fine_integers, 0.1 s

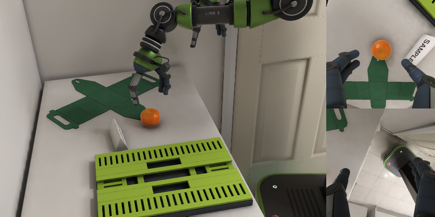R 481 -53 173, 0 0 -100, -71 -71 0, 126, tips 0 -75 146, 12 74 147, -12 74 147. L 666 236 104, -1 0 -100, 73 69 0, 87, tips 0 53 146, 12 -51 147, -12 -51 147. Base. Camera 546 1274 686, 7 -85 -52, -100 -5 -4
48091,-5293,17326,-29016,12001,3,12610,0,-7485,14559,1151,7363,14674,-1151,7362,14674,66625,23602,10419,-12405,-28774,-14,8695,0,5283,14574,1152,-5123,14658,-1151,-5122,14655,0,0,0

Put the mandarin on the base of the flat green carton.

48058,-5302,17334,-29016,12000,6,12610,0,-7483,14560,1152,7360,14675,-1152,7360,14675,66985,23607,9933,-12777,-28707,45,8784,0,5326,14570,1151,-5180,14652,-1152,-5180,14649,-1,0,0
